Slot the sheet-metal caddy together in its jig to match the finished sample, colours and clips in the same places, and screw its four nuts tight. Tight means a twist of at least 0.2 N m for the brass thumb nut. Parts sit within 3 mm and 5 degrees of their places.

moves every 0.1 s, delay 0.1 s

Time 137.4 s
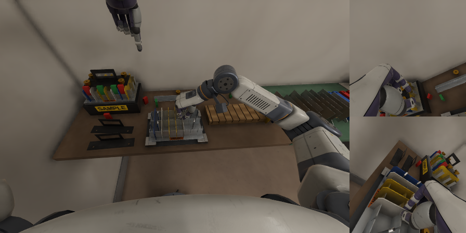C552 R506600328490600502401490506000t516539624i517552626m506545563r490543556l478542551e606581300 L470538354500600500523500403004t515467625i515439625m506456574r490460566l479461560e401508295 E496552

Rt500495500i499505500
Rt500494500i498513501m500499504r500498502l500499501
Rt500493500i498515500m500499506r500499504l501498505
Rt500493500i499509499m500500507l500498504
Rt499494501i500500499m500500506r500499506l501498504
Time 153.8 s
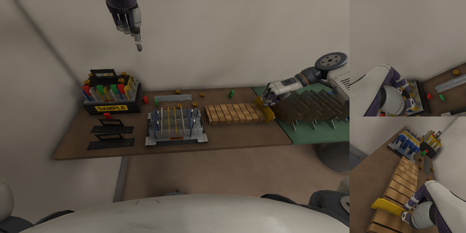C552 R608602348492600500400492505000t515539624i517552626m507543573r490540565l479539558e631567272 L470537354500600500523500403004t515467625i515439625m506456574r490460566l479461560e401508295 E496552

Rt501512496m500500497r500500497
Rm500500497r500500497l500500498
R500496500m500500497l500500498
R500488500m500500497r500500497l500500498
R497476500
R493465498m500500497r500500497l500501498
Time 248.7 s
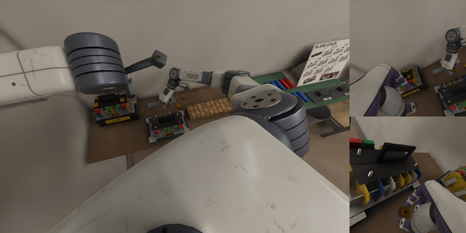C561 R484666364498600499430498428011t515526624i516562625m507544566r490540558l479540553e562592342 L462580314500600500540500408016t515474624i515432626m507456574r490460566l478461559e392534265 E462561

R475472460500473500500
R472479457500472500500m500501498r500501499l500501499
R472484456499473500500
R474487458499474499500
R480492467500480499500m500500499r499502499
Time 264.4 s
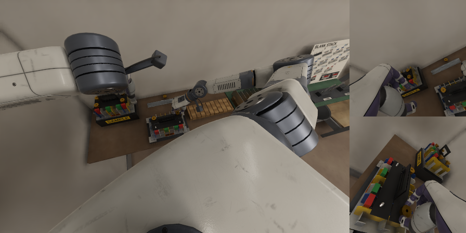C561 R503658344496600499400496494010t515530624i515565625m507545563r490543556l478542551e597570331 L462580314500600500540500408016t515474624i515432626m507456574r490460566l478461559e392534265 E462561

hold
R500500500
hold
R500500500
hold
hold
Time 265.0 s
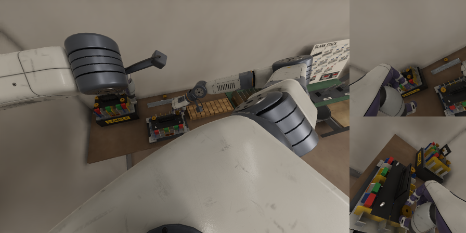C561 R503658344496600499400496494010t515529624i515564625m507545563r490543556l478542551e597570331 L462580314500600500540500408016t515474624i515432626m507456574r490460566l478461559e392534265 E462561

hold
Rt501509498i502490497
Rt500503499i500496499
Rt500499500i500501500
Rt500497500i500503500
Rt500497500i500503500
hold
Rt500498500i500502500m500499503r500499502l500499501
R501493502m500499506r500498506l501498505
R502485506t500495500i500505500r500499504l500499503
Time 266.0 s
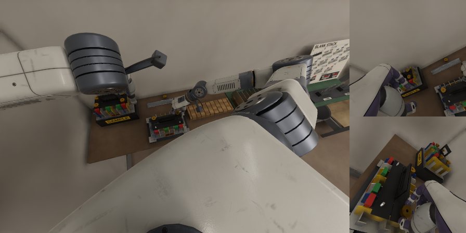C561 R503658344496600499400496494015t515525624i515568625m507544563r490542556l478542551e597570331 L462580314500600500540500408016t515474624i515432626m507456574r490460566l478461559e392534265 E462561

R505484520500503500500m500500506r500499503l501499505
R509489536500507500500m500500506r500499505l501499504
R513497549500509499500
R514503555500510499500r500500504l500499502
R514506556500511500500l500500501
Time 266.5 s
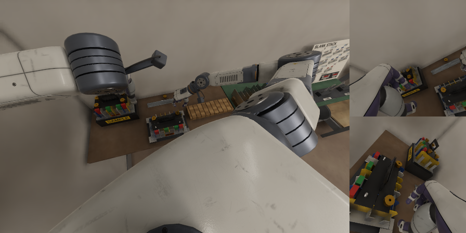C561 R506652357496600499400496502022t515521624i515573625m507543573r490540564l479539558e598566332 L462580315500600500540500408016t515474624i515432626m507456574r490460566l478461559e393534265 E462561

R515507557500511500500
R514510555500510499500
R514515553501510499500
R511527543501510499500
R508538531501508499500
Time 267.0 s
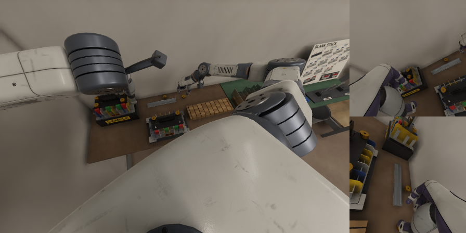C561 R514657386497600499402497520022t515521624i515573625m507543574r490540566l478539559e592574334 L462580315500600500540500408016t515474624i515432626m507456574r490460566l478461559e392534265 E462561

R504539516501505499500
R502532505
R501520499e493509500
hold
hold
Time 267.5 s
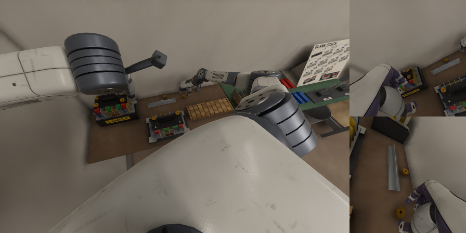C561 R516674394498600500404498528022t515521624i515573625m507543574r490540566l478539559e584586334 L462580314500600500540500408016t515474624i515432626m507456574r490460566l478461559e393534265 E462561

hold
R499506499
R498511499
R498513499
R499512500501500500500
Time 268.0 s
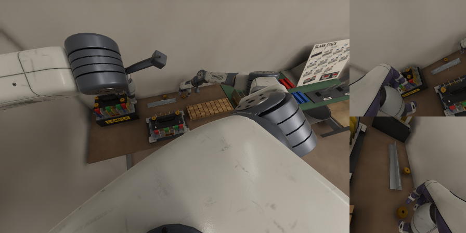C561 R516676394498600500404498528022t515521624i515573625m507543574r490540566l478539559e583587335 L462580314500600500540500408016t515474624i515432626m507456574r490460566l478461559e392534265 E462561

hold
R500502500t501504500i500496500
hold
Ri500496500
Rt500503500i500496500
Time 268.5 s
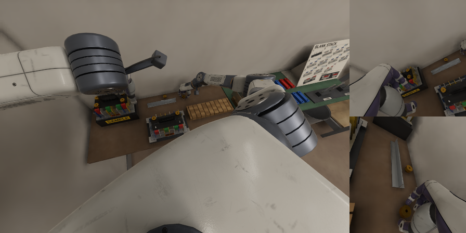C561 R516679394498600501404498528018t515523624i515570625m507543574r490540566l478539559e582589334 L462580314500600500540500408016t515474624i515432626m507456574r490460566l478461559e392534265 E462561

Ri500496500
Rt500503500i500496500
Rt500503500i500496500
Ri500496500
Rt500499500i500499500
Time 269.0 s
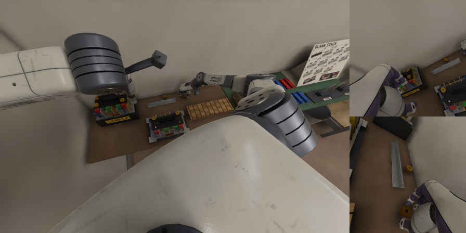C561 R516679394498600501404498528012t515527624i515565626m507543574r490540566l478539559e582589334 L462580314500600500540500408016t515474624i515432626m507456574r490460566l478461559e393534265 E462561

Rt500503499i500495498
Rt500509498i501491497m500500497r500500497l501500498
Rt501513497i502488497
Ri502490497m500500497r500500497l501500497
Ri502489497m500500497r500500497
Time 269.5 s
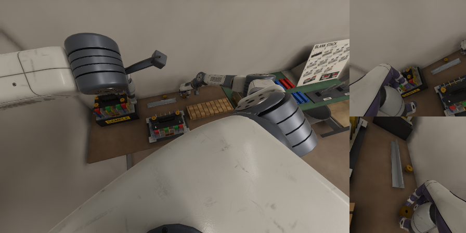C561 R516679394498600501404498528010t515528624i516563625m507543571r490540563l479539557e582589334 L462580314500600500540500408016t515474624i515432626m507456574r490460566l478461559e392534265 E462561

R500498500m500500497l501500498
R500491500t501512497m500500497r500500497l500500498
R500480501m500500497l500500498
R500465501m500500497r500501497l500500498
R500452500
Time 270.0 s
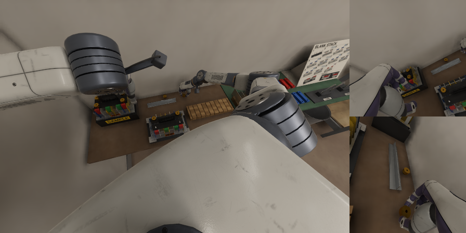C561 R516674394498600501404498528010t515528624i516563625m507544567r490540560l479539554e584587334 L462580314500600500540500408016t515474624i515432626m507456574r490460566l478461559e393534265 E462561

R500443500m500500497r500501498l500501498
R499441499
R496443494499498501500
R492449487499496501500i501489497m500501499r500501499l500501499
R483468471499492500500
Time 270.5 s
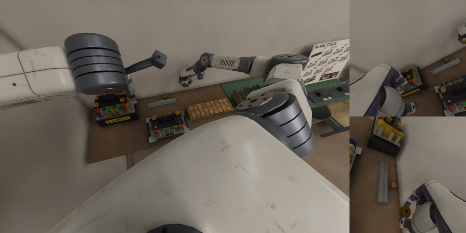C561 R515645393497600501404497526010t515528624i516563625m507544563r490541557l478540552e593571335 L462580314500600500540500408016t515474624i515432626m507456574r490460566l478461559e392534265 E462561

R473485458500488500500e503491500
R469498450500487500500r499501499l500501499e498499502
R468500449500487500500e495504503
R468501449499486500500e493508504
R468500450499486500500
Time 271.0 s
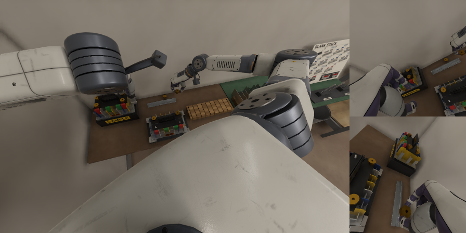C561 R500639370498600501400498506011t516528624i515564625m507545563r490542556l478542551e595566334 L462580314500600500540500408016t515474624i515432626m507456574r490460566l478461559e393534265 E462561

R468500449499486500500
R468500448500486500500
R468500449500486500500
R468499449500486500500
R468499449499486501500
